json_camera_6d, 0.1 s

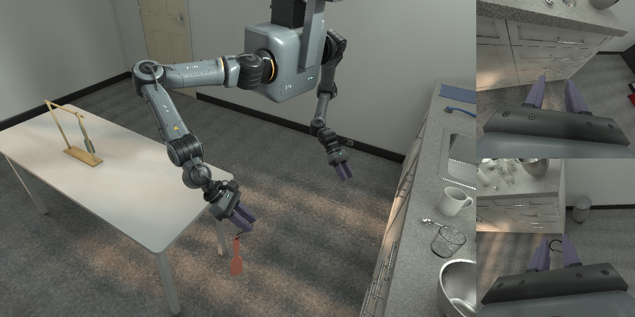R 31 190 830, 70 68 21, -35 58 -74, 26. L 505 84 1313, 38 90 -21, -81 21 -55, 40. Base. Camera 1050, 1 -79 -62
{"right": {"position": [0.031, 0.190, 0.830], "rotation": [0.621, -0.446, -0.645, -0.346, 0.582, -0.736], "gripper": 0.026}, "left": {"position": [0.505, 0.084, 1.313], "rotation": [0.447, -0.381, -0.809, -0.809, 0.213, -0.547], "gripper": 0.040}, "base": [0.000, 0.000, 0.000]}

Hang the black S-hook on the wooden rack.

{"right": {"position": [0.031, 0.190, 0.831], "rotation": [0.621, -0.446, -0.645, -0.346, 0.582, -0.736], "gripper": 0.000}, "left": {"position": [0.505, 0.084, 1.314], "rotation": [0.447, -0.381, -0.809, -0.809, 0.213, -0.548], "gripper": 0.040}, "base": [-0.037, -0.012, -0.003]}
